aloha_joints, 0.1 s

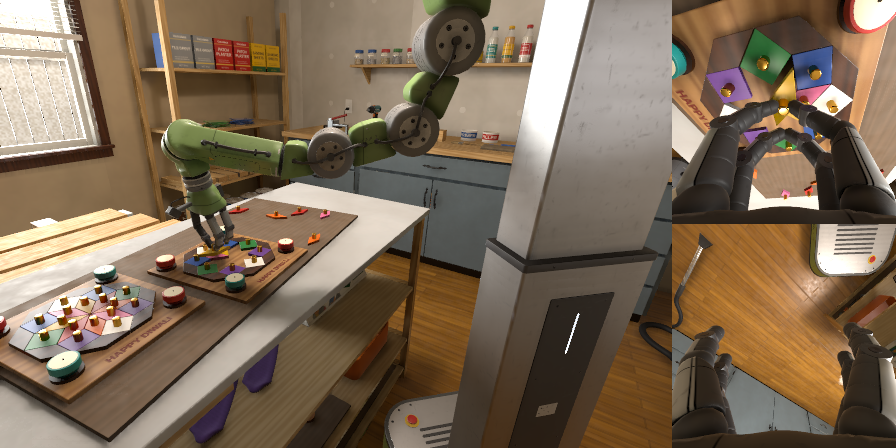R joints 44 -38 82 73 105 165 -29, 315 -424 148, 0 0 -100, 0 100 0, 126, tips 18 -74 147, 18 74 147, -18 74 147, -18 -74 147. L joints 79 19 42 39 138 137 -87, 216 675 74, 14 -16 -98, 76 65 0, 8, tips 19 11 146, 18 -13 146, -18 -4 147, -18 7 147. Torso joints 768. Base. Camera -613 558 442, 91 -19 -37, -20 -98 2
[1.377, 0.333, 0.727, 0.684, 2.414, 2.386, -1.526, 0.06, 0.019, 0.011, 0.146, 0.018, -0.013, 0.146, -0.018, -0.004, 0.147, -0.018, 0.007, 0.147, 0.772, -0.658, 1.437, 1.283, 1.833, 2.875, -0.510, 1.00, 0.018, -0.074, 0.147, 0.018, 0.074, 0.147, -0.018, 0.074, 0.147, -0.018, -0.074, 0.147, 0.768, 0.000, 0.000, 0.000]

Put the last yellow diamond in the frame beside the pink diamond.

[1.385, 0.338, 0.684, 0.702, 2.451, 2.336, -1.485, 0.00, 0.019, 0.002, 0.143, 0.018, 0.000, 0.141, -0.018, 0.010, 0.140, -0.018, -0.007, 0.140, 0.773, -0.657, 1.436, 1.283, 1.833, 2.875, -0.510, 1.00, 0.018, -0.074, 0.147, 0.018, 0.074, 0.147, -0.018, 0.074, 0.147, -0.018, -0.074, 0.147, 0.768, 0.000, 0.000, 0.000]
